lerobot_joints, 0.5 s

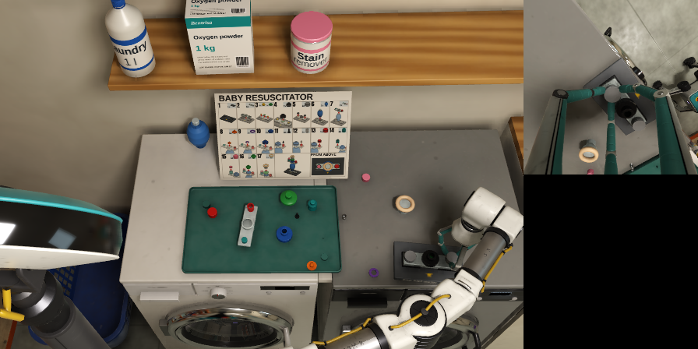R joints 86 72 -88 34 -88 86 33, 477 -760 65, 0 0 -100, -32 95 1, 27, tips 0 -18 199, 20 12 199, -16 10 199. Torso joints 361. Base. Camera -200 -289 1564, 54 5 -84, 3 -100 -4
{"j1.pos": 85.7, "j2.pos": 72.1, "j3.pos": -88.0, "j4.pos": 33.6, "j5.pos": -88.0, "j6.pos": 86.2, "j7.pos": 32.7, "grip.pos": 16, "thumb_x.pos": 0.0, "thumb_y.pos": -17.7, "thumb_z.pos": 198.8, "index_x.pos": 20.1, "index_y.pos": 12.5, "index_z.pos": 198.8, "middle_x.pos": -15.8, "middle_y.pos": 10.1, "middle_z.pos": 198.9, "t1.pos": 360.9, "forward.pos": 0.0, "left.pos": 0.0, "turn_left.pos": 0.0}

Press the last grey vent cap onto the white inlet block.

{"j1.pos": 84.4, "j2.pos": 71.9, "j3.pos": -87.8, "j4.pos": 33.0, "j5.pos": -87.1, "j6.pos": 85.1, "j7.pos": 32.6, "grip.pos": 7, "thumb_x.pos": 1.0, "thumb_y.pos": -0.5, "thumb_z.pos": 193.5, "index_x.pos": -7.7, "index_y.pos": -3.5, "index_z.pos": 186.9, "middle_x.pos": 8.5, "middle_y.pos": -1.7, "middle_z.pos": 189.9, "t1.pos": 360.9, "forward.pos": 0.0, "left.pos": 0.0, "turn_left.pos": 0.0}
